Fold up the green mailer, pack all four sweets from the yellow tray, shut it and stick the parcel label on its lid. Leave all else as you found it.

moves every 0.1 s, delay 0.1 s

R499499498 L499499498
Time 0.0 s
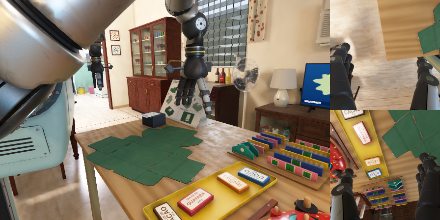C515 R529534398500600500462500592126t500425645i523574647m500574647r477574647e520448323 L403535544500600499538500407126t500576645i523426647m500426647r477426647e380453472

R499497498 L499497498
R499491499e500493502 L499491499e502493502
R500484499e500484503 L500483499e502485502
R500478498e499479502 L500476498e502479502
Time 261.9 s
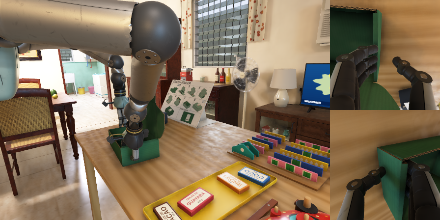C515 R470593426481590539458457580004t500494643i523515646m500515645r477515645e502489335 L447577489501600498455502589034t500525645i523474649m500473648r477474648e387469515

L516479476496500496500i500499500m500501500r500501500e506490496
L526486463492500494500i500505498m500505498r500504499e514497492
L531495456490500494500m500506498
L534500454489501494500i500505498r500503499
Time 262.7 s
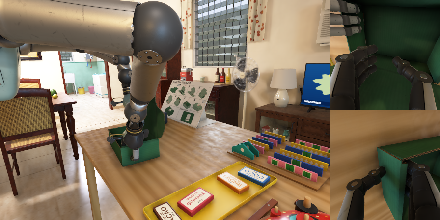C515 R470592425481590539458457580004t500493643i523515646m500515646r477515645e502489335 L472572454517594472458533585030t500525645i523477647m500476647r477477647e399475508

L526509462492500495500e519516485
L519513471495500497500e518515485
L512513478e514514487
L506511486
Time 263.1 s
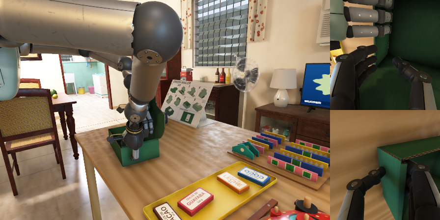C515 R470592425481590539458456580004t500493643i523515646m500515646r477515645e502489335 L481576440521591464460541582030t500525645i523477647m500476647r477477647e406481501

L502506494
hold
hold
hold
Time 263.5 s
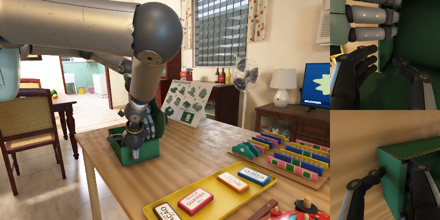C515 R470592425481590539458457580004t500493643i523515646m500515646r477515645e502489335 L482578439521591464460541582030t500525645i523477647m500476647r477477647e408482500

hold
L498503501
L498505501
L499505501
R499503500498500499500 L499505500
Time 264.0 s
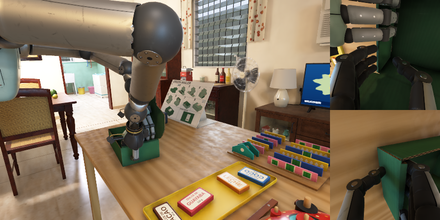C515 R470592425481590539458457580004t500493643i523515646m500515646r477515645e502489335 L482580439521591464460541582030t500525645i523477647m500476647r477477647e407483500

R499503500497500498500 L499505500
R499503500496500498500 L498505501
R499504500495500497500 L498505502
R499504500495500497500 L498506503m500501500
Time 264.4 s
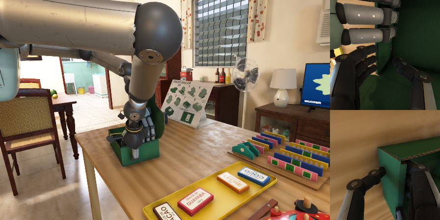C515 R470592426483592535458461582004t500493643i523515646m500515645r477515645e502488340 L482581439522591464460542582031t500525645i523476647m500476647r477477647e407484500

R499505500495500497500 L497507503i500502500
R499505500495500497500 L497508503i500503500m500502500
Re500497512 L497508503
Li500504500m500503500r500502500
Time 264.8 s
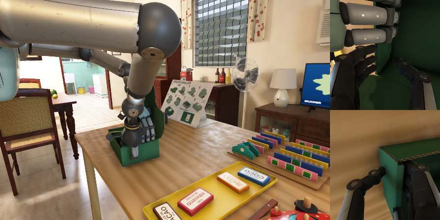C515 R470592426487595529456468584004t500493643i523515646m500515645r477515645e502486345 L482581439522590463461543581032t500525645i523474647m500475647r477476647e407485500

R500505499499500500500 Li500505500m500504500
Li500506500m500505499r500503500
hold
Li500507499
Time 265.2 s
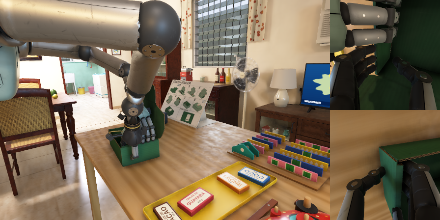C515 R470592426487595528456469584004t500493643i523515646m500515645r477515645e502486345 L482581439522590463461543581032t500525645i523474647m500475647r477476647e407485500

R500506499 L498507502505500503500i500507499m500506499r500504500
L498507502507500504500i500508499
R499507499i500486494 L497508502508499504500
L497508503508499505500
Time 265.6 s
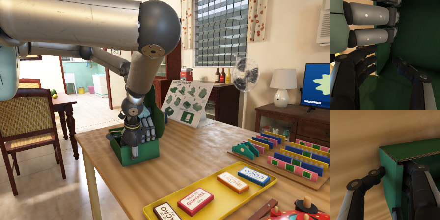C515 R470592426487595528456469584004t500493643i523514645m500515645r477515645e502486345 L482581439520593468459537583031t500525645i523476646m500476646r477477647e410483498

R499508499 L497509503508500505500i500508500m500506500
L497510504508500504500
Rt500518490i500490497m500491497r500491498 L497510504507499504500
R500509499 L496511504506499503500
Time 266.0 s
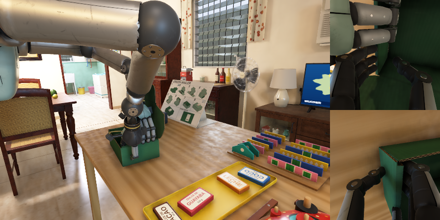C515 R470592426487595529456469584003t500493643i523515645m500515645r477515645e502486345 L482581439516596475458529586030t500525645i523477647m500477647r477477647e414481494

Li500507499m500505499
L496512505
Rt500514493i500487495m500487496r500488496
L496512505
hold
R499505500 L497507504501500501500
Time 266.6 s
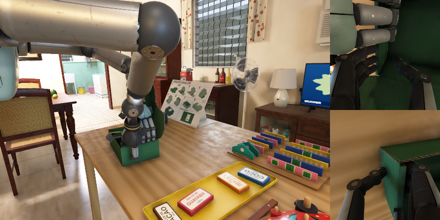C515 R470593425487595529456469584003t500496641i523516646m500516646r477516646e502487345 L482581439516596476458528586029t500525645i523477646m500478646r477478647e414481493

R499504500 L497503503498500500500m500504500
R498503501 L497499502495500498500r500501500
L497497503494500496500i500505500
R498503500 L497497503494500496500m500503499
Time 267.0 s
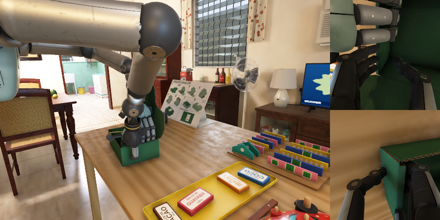C515 R470593426486595528456469584003t500496641i523516646m500516646r477516646e502486345 L482580439519593469459536584027t500525645i523480647m500480647r477478647e410482497

L497499502495500497500i500503500m500501499r500499500
L498502501497500498500m500498500
L499505500i500500499m500496501
Rt500513494r500488495 L499506501r500499500
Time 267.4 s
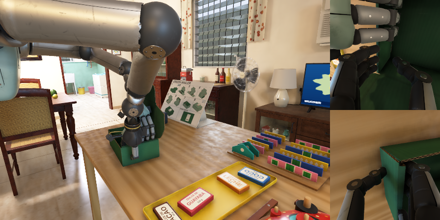C515 R470593426487595528456469584003t500496641i523516646m500516646r477516646e502486345 L482580439522591464460542582027t500525645i523481646m500479646r477478647e407484500

L498506501i500499500
Lm500499500
Li500500501
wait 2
Rt500509497i500489496m500489496r500490496
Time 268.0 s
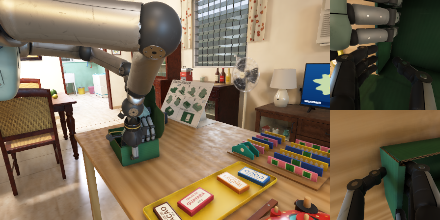C515 R470593426487595528456469584004t500494642i523516646m500516646r477516646e502486345 L482581439522591464460542581030t500525645i523477647m500477647r477477647e407485500

Rt500507499i500491497m500491497r500491497 Li500501500
Rt500505499i500492497m500492497r500492497
Rt500503499i500493497r500493497 Li500501500
Rt500503500m500493498 Li500501500
Rt500502500r500494498
R499503499t500502500i500494498m500494498 Lm500500499
Ri500495498m500495498r500495498
hold
Lm500501500
Rt500502500i500496499m500496499r500497499
R499502499t500501500i500499500m500499500r500499500
Rt500499500i500501500m500501500r500501500
R499501500 Li500502500m500502500r500501499
Rt500499500i500501500m500501500r500501500
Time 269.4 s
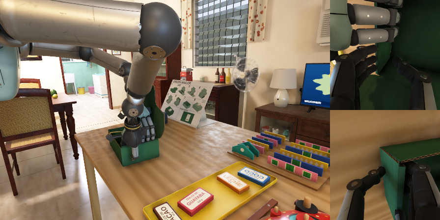C515 R470593426487595528456469584008t500492644i523517646m500517646r477518646e502486346 L482581439522591464460542581030t500525645i523477647m500477646r477477647e407485500

Rt500499500
hold
hold
hold
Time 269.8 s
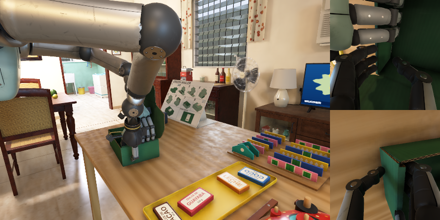C515 R470593426487595528456469584009t500491644i523518646m500518646r477518646e502487346 L482581439522591464460542581030t500525645i523477647m500477646r477477646e407485500

Lm500501501
R499500501t500500499 Lr500500501
Ri500500499
R499500501 Li500503500
Rm500500499 Lm500502500
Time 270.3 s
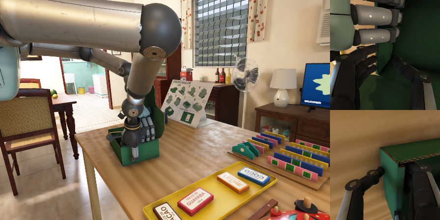C515 R469594426487595528456469584010t500490643i523518646m500518646r477518646e502487346 L482581439522591464460542581030t500525645i523477647m500477647r477477647e407485500

hold
L498503501
L498504501501500501500m500502499
Rt500501500r500500499 L498505501502500501500r500500499
L498506501503500501500
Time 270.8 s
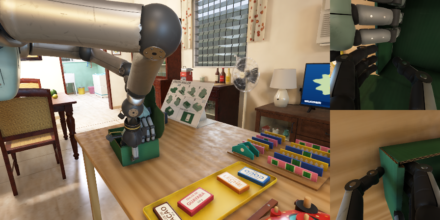C515 R469594426487595528456469584011t500490643i523518645m500519645r477518646e502487346 L482581439521591464460541582030t500525645i523477647m500477647r477477647e407485500

Ri500499500m500499500 L498507502504500502500
Rt500496502i500499501m500500501r500499501 L497508502m500501500
Ri500497501m500498501r500498501 L497508502503500502500r500501500
Rm500497501 Lm500502500
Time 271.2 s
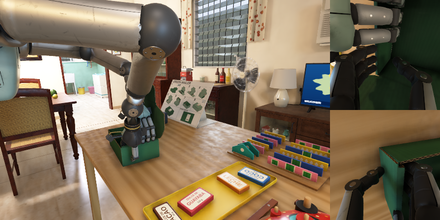C515 R469593426487595528456469584013t500488644i523518646m500519646r477519646e502487346 L482581439520592467459539583031t500525645i523476646m500476646r477476646e409484499

Rt500500501i500501500m500501500r500501500 L497509502
Rt500496500i500498500m500498500r500497500 Li500505500
Rt500496500m500497500 Lm500503500
Ri500496500m500497500r500497500 Lr500502501
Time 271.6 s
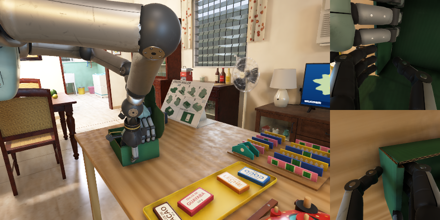C515 R469594426487595528456469584014t500485645i523517647m500517647r477517647e502487346 L482581439520592467459539583031t500525645i523476646m500476646r477476646e409484498

hold
Rm500498500r500498500 Li500506500
Rt500502500m500497500r500498500 Lm500504500
Rt500505500i500499500m500494500r500495500 Lr500503500
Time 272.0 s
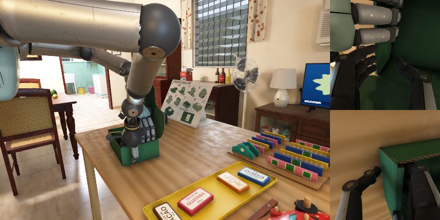C515 R469594426487595528456469584014t500483645i523515647m500516647r477516647e502487346 L482581439520592467460539583031t500525645i523476646m500476646r477476647e409484498

R500499500m500499500r500495500
Rt500505500r500499500
R499499500t500505500 L497509502i500506501
Rt500505500r500501499
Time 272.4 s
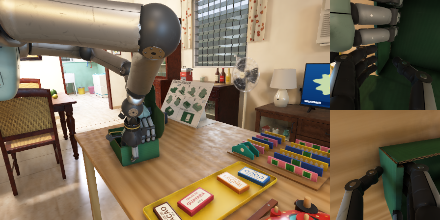C515 R469593426487595528456469584008t500489645i523515647m500515647r477515647e502487346 L482581439520592467460539583030t500525645i523476647m500477646r477477647e409484498

Rt500501499i500499499m500498499r500498499
Rt500505497i500496498m500495498r500495498 L497509502i500507500m500504501
Rt500509495i500493498m500493498r500492498
R500499501t500513493i500492497m500491497r500491497 Lr500502499
Rt500513494i500493498m500492497
Li500506499m500503500
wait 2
R501498501 Lr500501500
hold
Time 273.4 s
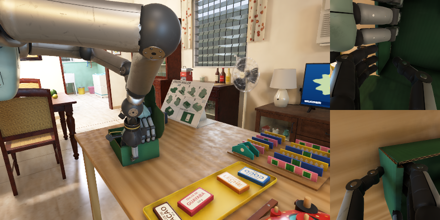C515 R469593426487595528456469584005t500490644i523513646m500513647r477513646e502487347 L482581439520592466459539583029t500525645i523477646m500477647r477478646e409484498

Lm500502499
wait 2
L497504502504500501500
L497500501r500501500e506493495
L498496500504499502500m500502500
L497493500504500502500r500500501
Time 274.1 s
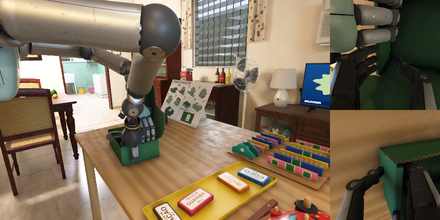C515 R470593427486595528456469584005t500490644i523513646m500513646r477513647e502486347 L482580439519593469459536584029t500525645i523478647m500478646r477478646e410482497

L497493501503500501500i500504499m500500501r500499500
R498498499 L497496502503500501500m500498500
L498500502i500498500m500498500
L499504501i500497500
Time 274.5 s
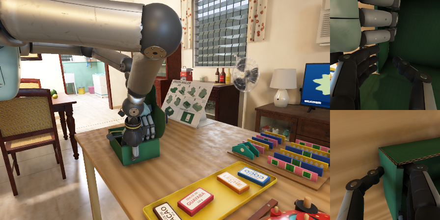C515 R470593427487595528456469584005t500490644i523513646m500513646r477513647e502486347 L481578440517595473458532585029t500525645i523481646m500478647r477477647e412480496

L499506501i500497500
L498506500i500498500
L498504500
hold
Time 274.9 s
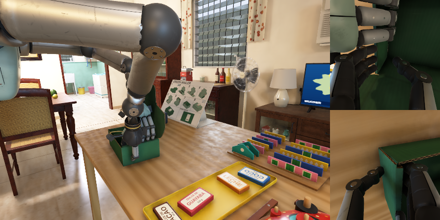C515 R470593427487595528456469584005t500490644i523513646m500513646r477513647e502486347 L481580440517595473458532585030t500525645i523476646m500476646r477477646e412481496

Li500501501
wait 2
L498504501500500499500m500501501
R499499500 L498505501499500499500i500502500
R499500500 L497507502498500499500
R499500500 L497508502m500502500
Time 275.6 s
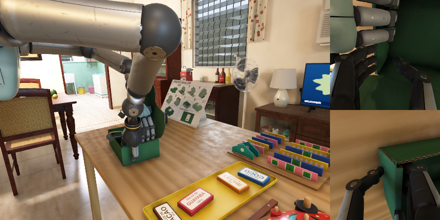C515 R470593427487595528456469584005t500490644i523513646m500513646r477513647e502487347 L481580440518594471458534584030t500525645i523476647m500476647r477477646e410482497

R499501500 L497509502500500500500i500503500
L498510502
hold
Li500504501r500500501
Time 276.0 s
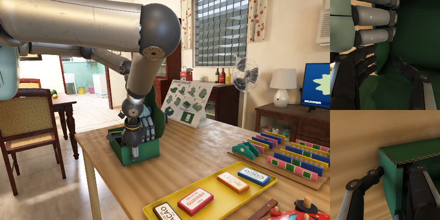C515 R470594427487595528456469584005t500490644i523513646m500513646r477513647e502487347 L481580440519593469459536584031t500525645i523475646m500476647r477477646e410482498

R499501500 Lm500503500
Li500505501r500501501
hold
hold
R499502500 L497510503501499500500i500506501r500501500
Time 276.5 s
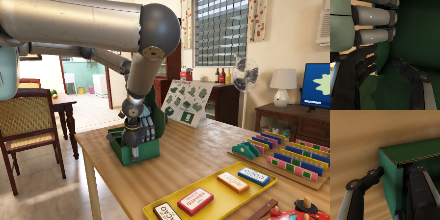C515 R470594427487595528456469584005t500490644i523513646m500513646r477513647e502487347 L481580440519593468459537584031t500525645i523475647m500476647r477476647e410482498

L496512504m500503500
R499502500 L496513504501500500500i500506500
R499503500 L496514504501500500500i500507500m500504499r500502499
L496514504
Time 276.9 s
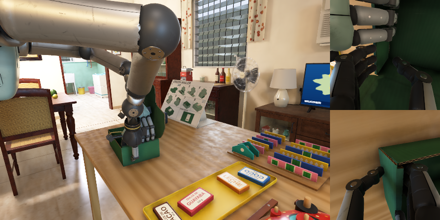C515 R470594427487595528456469584005t500491644i523513646m500513646r477513647e502487347 L481581440520592466460539583031t500525645i523475647m500476647r477476647e408484500

R499503500 L496515504i500508500m500505499
Li500509499r500503499
L496514504503499501500i500510499m500506499
hold
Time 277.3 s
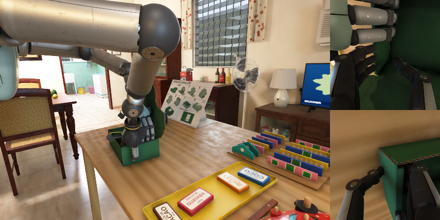C515 R470594427487595528456469584004t500491644i523513646m500513646r477513647e502487347 L481581441520591464460541582031t500525645i523474647m500475647r477476647e407484500

Li500511499r500504499
Lm500507499
Li500512499
L496514504
R499503500499500500500 L496515504i500513499m500507499r500504500
R499504500 L496516504505500502500m500508499r500505500
R499504500499500500500
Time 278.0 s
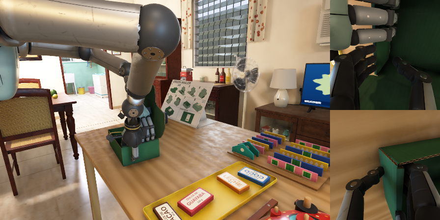C515 R470594427487595528456470584004t500491644i523513646m500513646r477513647e502487347 L481581440521591464460541582031t500525645i523474646m500476647r477476647e407484500

R499504500499500500500 L496517505505499502500i500514499
R499504500498500499500 L495518505506499502500i500514499
L495519505m500508499
Rt500511496r500491497 Li500515499
